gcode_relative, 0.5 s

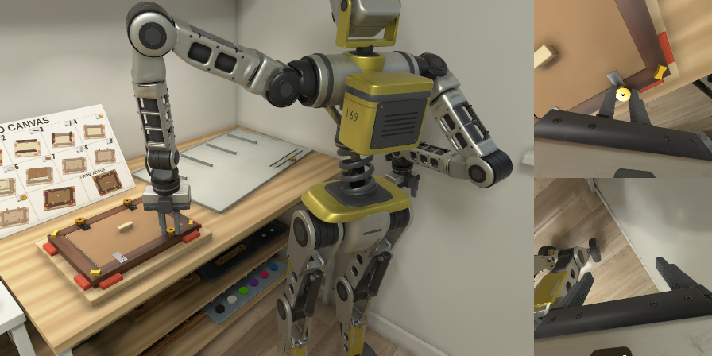R 112 -308 -16, -1 -20 -98, 11 -97 20, 110. L 90 492 63, 0 0 -100, -29 -96 0, 22. Base. Camera -733 581 637, 81 -35 -46, -38 -92 4

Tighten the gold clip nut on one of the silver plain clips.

T2 G91 G1 X-0.8 Y0.6 Z0.0 A0.0 B0.1 C0.2 S34.4
